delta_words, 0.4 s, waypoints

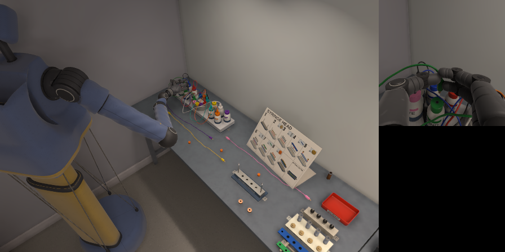R -163 1200 1719, 57 12 81, 82 -7 -57, 0, tips 0 -13 160, 15 1 159, -15 12 159. Base. Camera 1402, -7 70 71, 99 10 0

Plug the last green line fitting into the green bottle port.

R down 22 tipaway 0t500522484i500485489m500481490 B500500500
